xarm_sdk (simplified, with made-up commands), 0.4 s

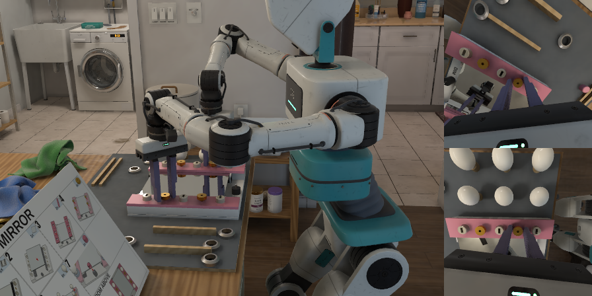R 362 -145 65, 0 0 -100, -95 31 0, 32. L 504 70 65, 1 -1 -100, 87 49 0, 32. Base. Camera 430 1302 651, -6 -94 -35, -100 7 -2
right.set_servo_cartesian([361.8, -145.3, 65.4, -179.8, 0.1, -107.9])
right.set_gripper_position(211)
left.set_servo_cartesian([503.7, 70.4, 65.4, 179.9, 0.5, 119.1])
left.set_gripper_position(215)
base.move(0.0, 0.0, 0.0)

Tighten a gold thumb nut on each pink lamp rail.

right.set_servo_cartesian([361.6, -145.6, 65.3, -180.0, 0.0, -56.2])
left.set_servo_cartesian([503.3, 70.2, 65.1, 180.3, 0.3, 170.9])
